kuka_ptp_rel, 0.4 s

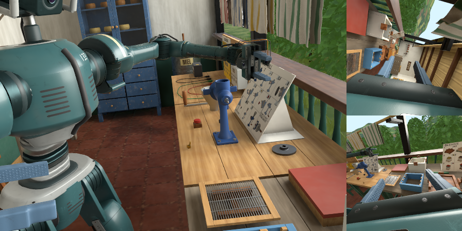R joints 4 31 45 122 -74 89 -36, 380 -324 356, 60 79 -14, 80 -60 1, 110. L joints 66 90 -74 88 1 49 -6, 509 417 350, 68 -73 -8, 6 -6 100, 52. Torso joints 438. Base. Camera 717 -549 560, -47 82 -33, 88 46 -11

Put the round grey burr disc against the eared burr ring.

L: PTP_REL {A1 -0.90, A2 1.31, A3 1.10, A4 3.01, A5 -20.38, A6 -9.25, A7 17.18}
